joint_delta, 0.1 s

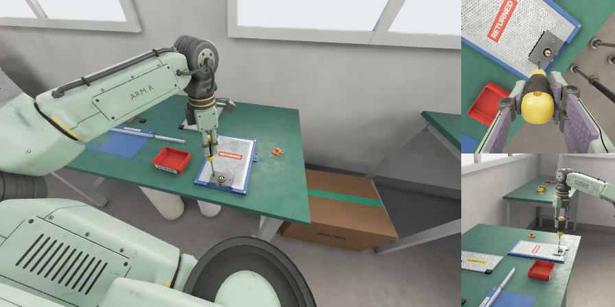R joints -93 112 67 118 -121 -98 -155, 559 166 190, 0 0 -100, -84 -55 0, 31. Torso joints 560. Base. Head 13 47. Camera 234 18 530, 67 16 -73, 23 -97 0

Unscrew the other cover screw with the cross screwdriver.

R520466481495519463651491 B500500500
